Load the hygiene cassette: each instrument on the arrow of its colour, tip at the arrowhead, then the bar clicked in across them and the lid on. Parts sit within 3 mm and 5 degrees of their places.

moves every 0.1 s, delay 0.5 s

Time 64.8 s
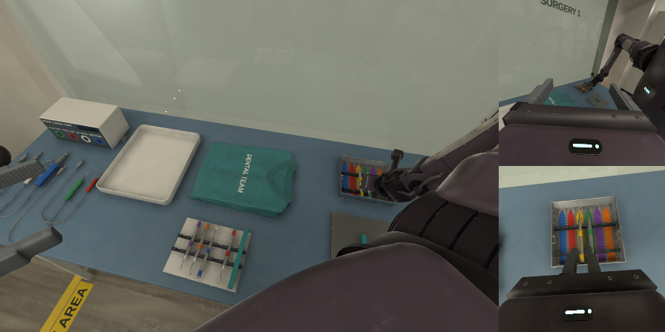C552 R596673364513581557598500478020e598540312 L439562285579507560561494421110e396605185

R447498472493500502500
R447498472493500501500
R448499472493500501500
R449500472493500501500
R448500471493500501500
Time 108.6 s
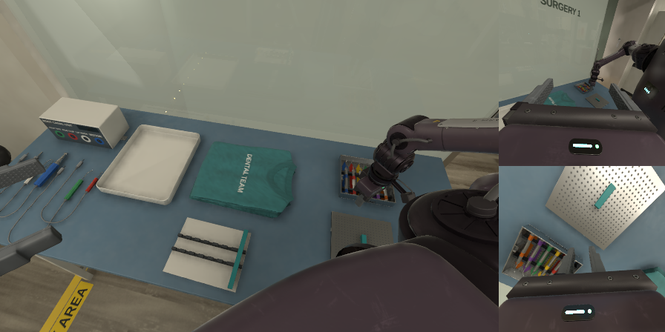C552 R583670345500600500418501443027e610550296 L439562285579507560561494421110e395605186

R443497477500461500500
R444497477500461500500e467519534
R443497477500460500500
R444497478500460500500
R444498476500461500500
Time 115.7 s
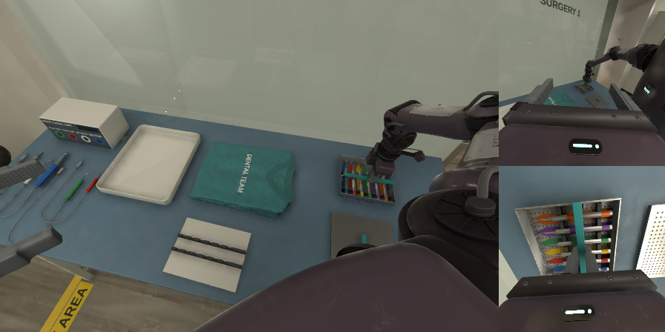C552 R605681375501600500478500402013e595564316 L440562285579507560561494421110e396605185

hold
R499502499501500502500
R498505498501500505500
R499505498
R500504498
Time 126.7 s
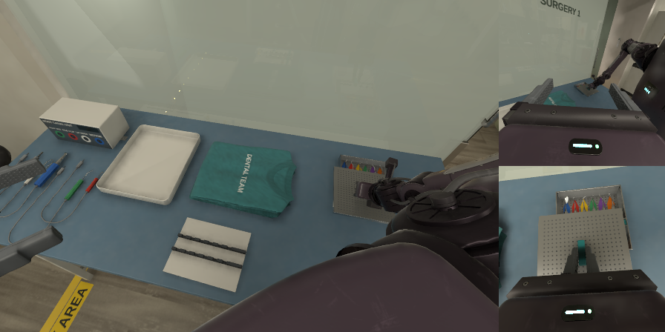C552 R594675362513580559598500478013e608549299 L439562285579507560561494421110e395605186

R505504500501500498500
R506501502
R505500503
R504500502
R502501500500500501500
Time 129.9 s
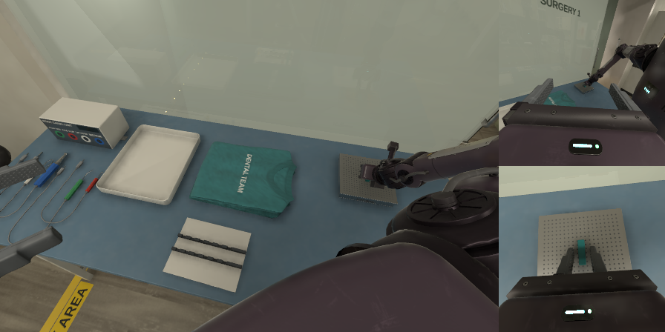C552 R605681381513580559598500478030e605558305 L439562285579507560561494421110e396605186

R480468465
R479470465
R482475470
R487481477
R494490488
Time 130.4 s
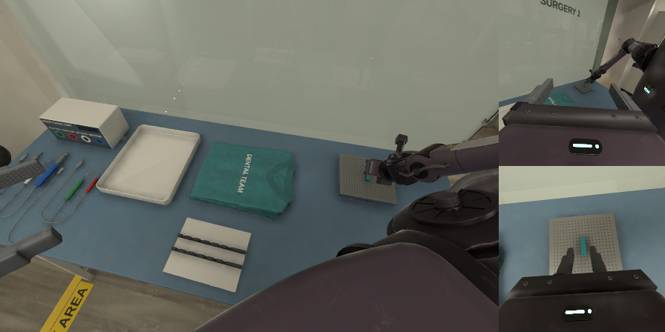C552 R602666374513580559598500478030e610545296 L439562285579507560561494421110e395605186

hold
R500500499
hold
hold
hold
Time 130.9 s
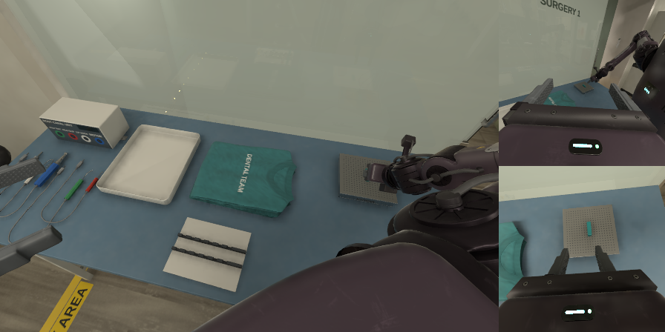C552 R592651358513580559598500478050e612532283 L439562285579507560561494421110e396605186

hold
hold
hold
hold
hold
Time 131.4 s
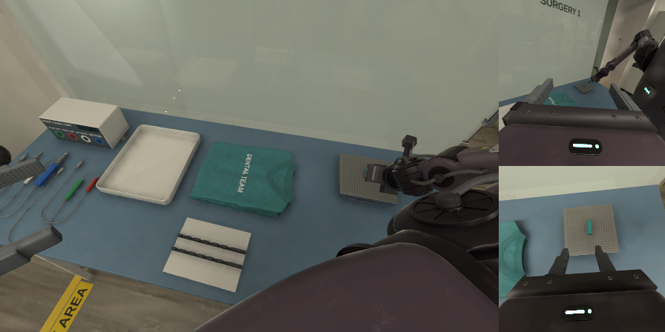C552 R592651357513580558598500478050e611531282 L439562285579507560561494421110e395605186

hold
hold
hold
hold
hold
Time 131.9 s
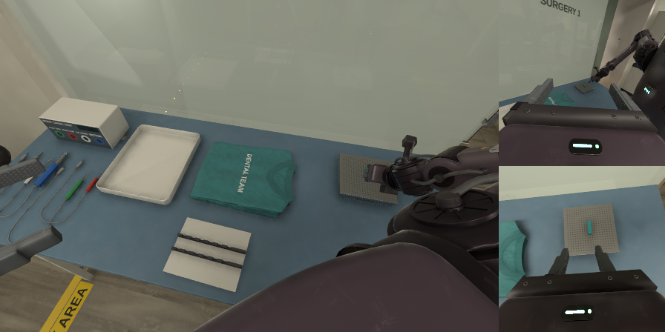C552 R592651357513580558598500478050e611531283 L439562285579507560561494421110e395605186

hold
hold
hold
hold
hold
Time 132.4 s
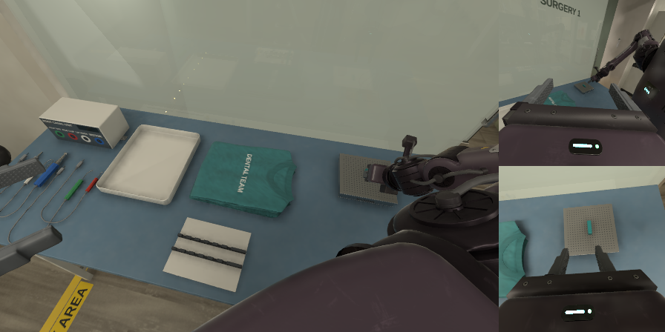C552 R592651357513580559598500478050e611531283 L439562285579507560561494421110e395605186

done
